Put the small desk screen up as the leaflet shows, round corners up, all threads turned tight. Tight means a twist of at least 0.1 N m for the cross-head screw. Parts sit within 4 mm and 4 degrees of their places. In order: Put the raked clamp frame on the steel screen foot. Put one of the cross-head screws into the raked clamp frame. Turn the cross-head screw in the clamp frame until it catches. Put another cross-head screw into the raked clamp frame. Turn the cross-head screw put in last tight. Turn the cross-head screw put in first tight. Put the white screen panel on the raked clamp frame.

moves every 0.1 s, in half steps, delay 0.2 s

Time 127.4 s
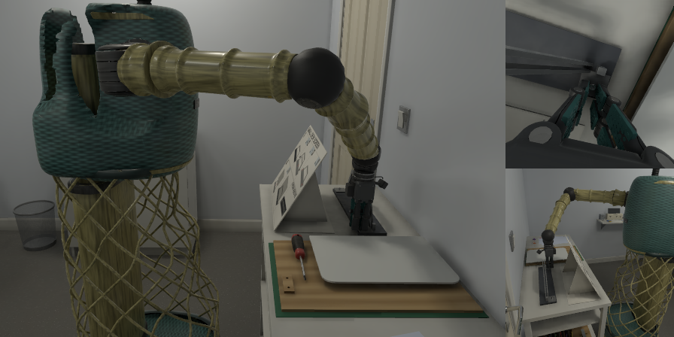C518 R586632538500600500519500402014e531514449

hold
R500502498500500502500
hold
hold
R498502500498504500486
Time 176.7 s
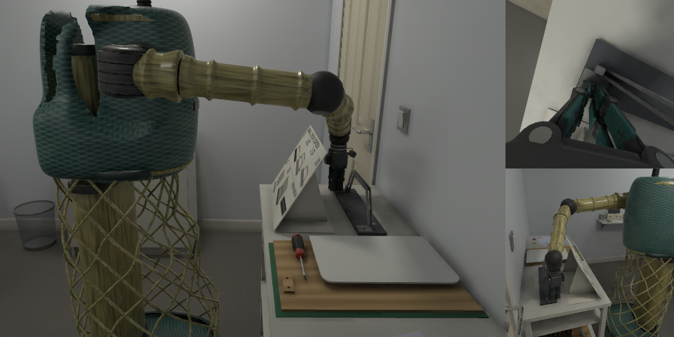C518 R585632626500600500495500400010e547530520

R505502513500604500500
R509502512502604500500
R512502509502604500500
R514502507500606500500
R513502503500608498500
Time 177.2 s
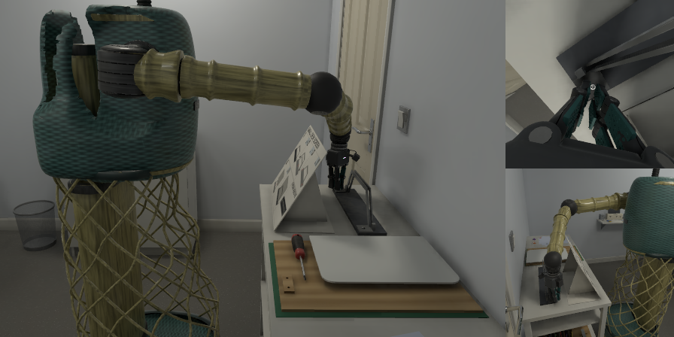C518 R587632630500600500414500448010e547531524

R513502501500602498500
R508502500500568500500
R502502500500526500500
hold
hold
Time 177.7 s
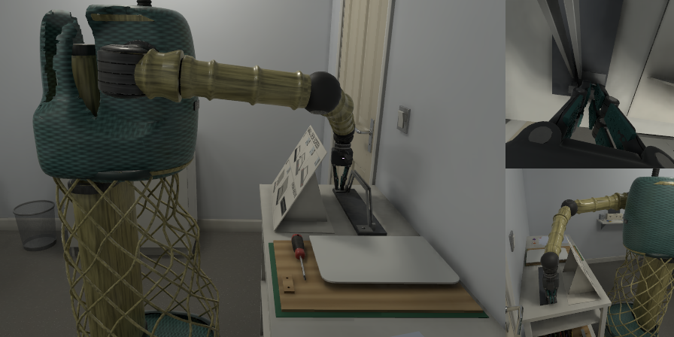C518 R590632630500600500401500516010e547530526

R498502500500498500510
R498502500500488500505
R492500500500452500500
R487500499500416502500
R487500495500398502500
R486498493500394500500
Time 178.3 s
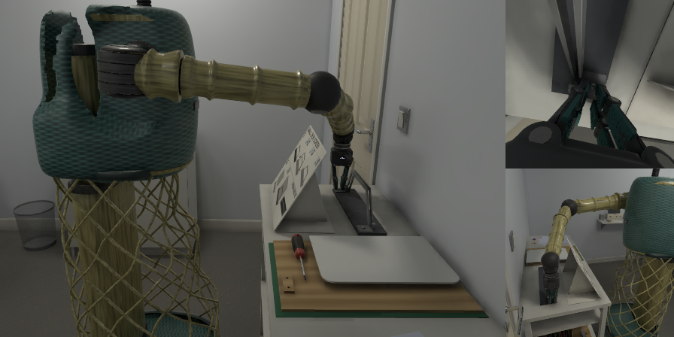C518 R588632630500600500400500492015e547530526

R486500493500394500500
R490500492500396500500
R493500489500398500500
R494500485500396502500
R496500484500396502500
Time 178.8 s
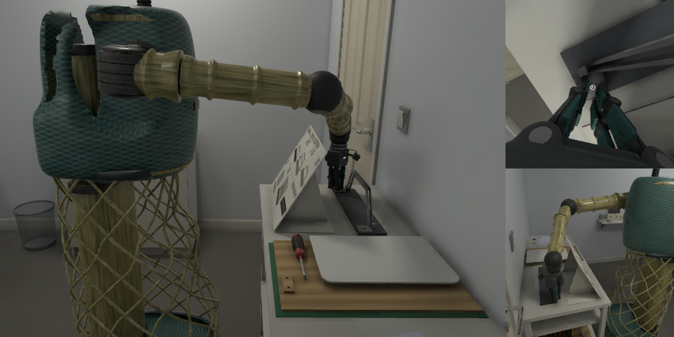C518 R585632628500600500452500412015e547530522

R499502486500400500500
R502502489500420500500
R501502496500458500500
hold
hold
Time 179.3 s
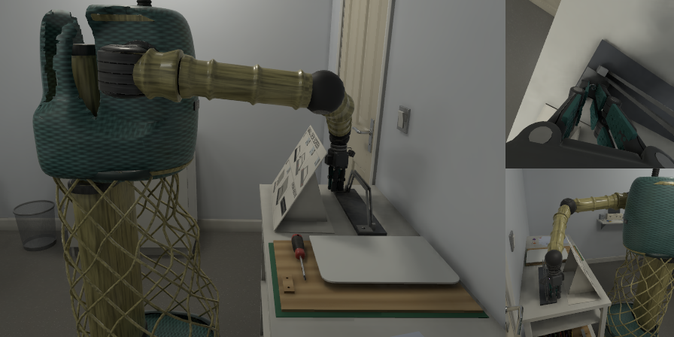C518 R585632625500600500534500406015e548529519

R500502500498504500486
R498502500498512500500
R499504506500546500500e499510504
R499502513500582500500
R499502515500600500500
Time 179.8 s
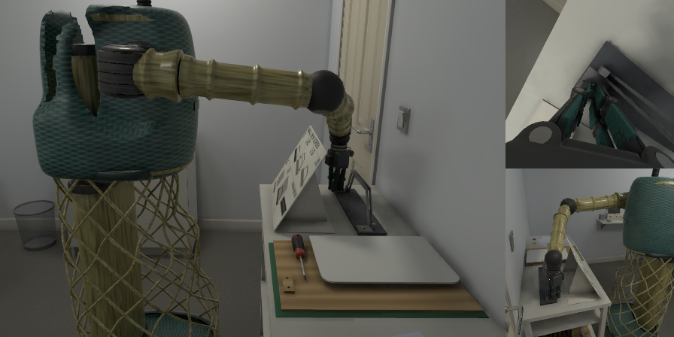C518 R585632625500600500528500404010e548530520

R502502516500604500500
R506502515500604500500
R509502512502606500500
R510502510502606498500
R512502508500606498500
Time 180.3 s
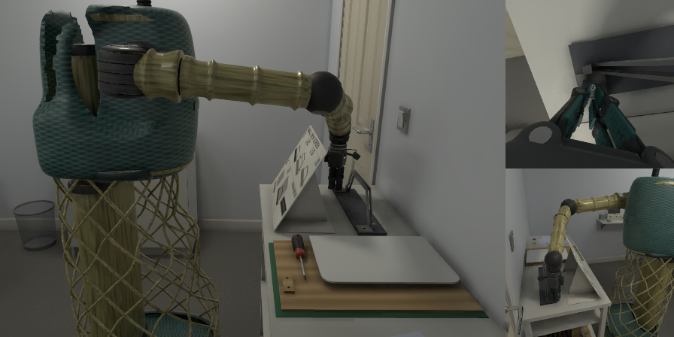C518 R586632628500600499440499420010e547530524

R513502505500606500500
R513502503500604500500e497510505
R511502502500584500500
R506502499500544498500
R500502500
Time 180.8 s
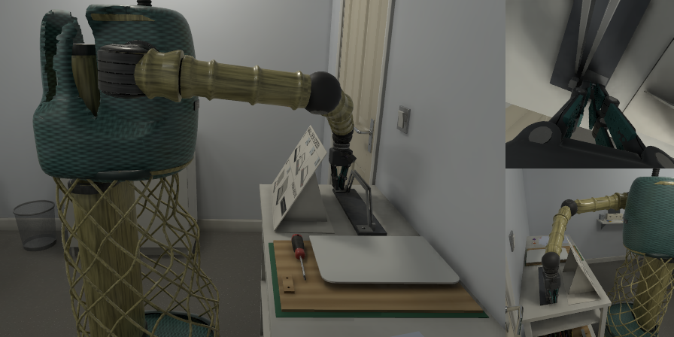C518 R589632630499600500400500505010e547531526

hold
hold
R498502500500500502510
R498502500500500502505
hold
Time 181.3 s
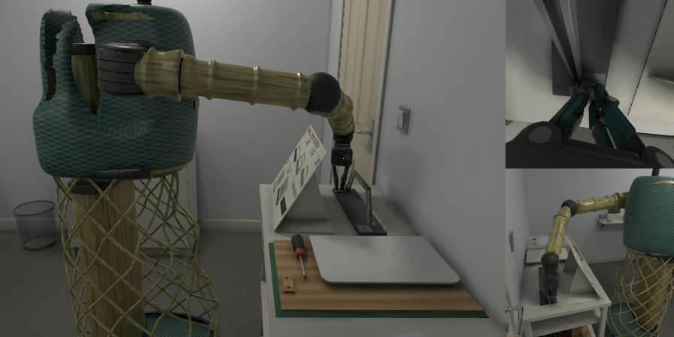C518 R590632630500600500401500516011e547531526

R502502500
hold
hold
R500498500
R500492500
R498476500
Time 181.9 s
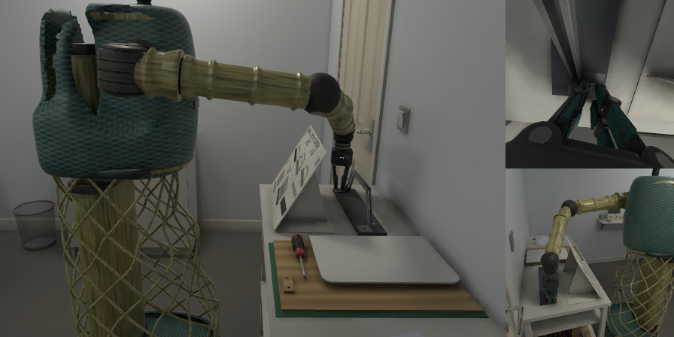C518 R590632630500600500401500516015e547531526

R496452499
R496428501e504436491
R498408500e506404501
R500400498500498500500e502400500
R499402486500494500500e499418478
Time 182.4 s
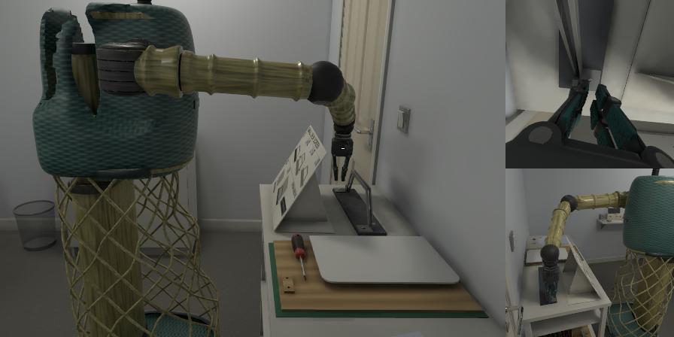C518 R589617630500600500401500516015e548517525

R501406467500488500500
R504432436500480502500
R504460409500470502500
R505480388500462502500
R504490376498458502500
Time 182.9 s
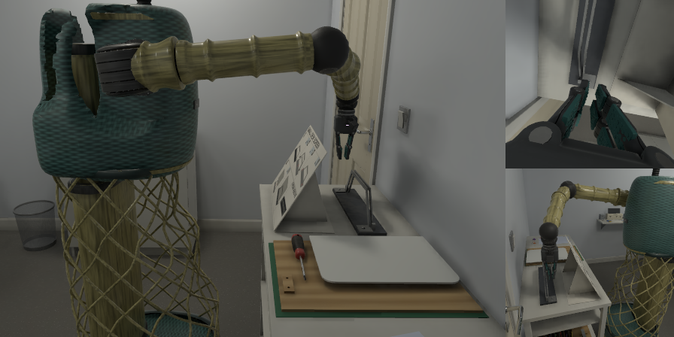C518 R589597617501600500400501501015e547501510

R503494370498458502500
R503496370498456502500e478496384
R503498370498456500500e474504387
R505500370498456500500
R506504372500454502500
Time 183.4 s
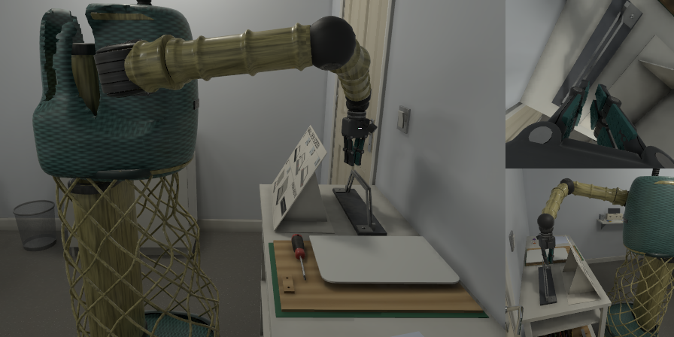C518 R590595583501600500408501461015e542498479

R506508375500452502500
R508514375498448502500
R508520375498446500500
R510524375498444500500e456522416
R511526376498444500500
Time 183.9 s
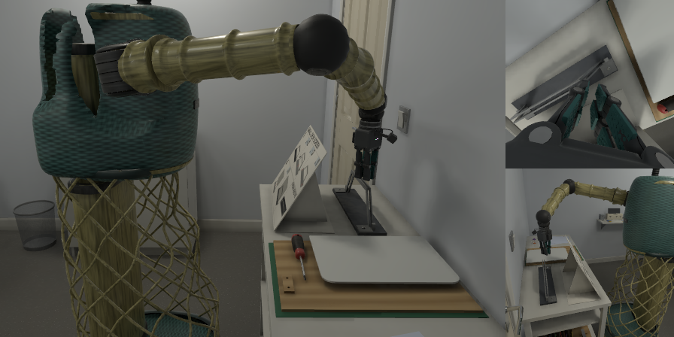C518 R592597548500600500436501424015e531500452

R511528376500444502500
R511526376500444500500
R509524377504448499500
R509524379510454498500
R507526377518466498500e425540417
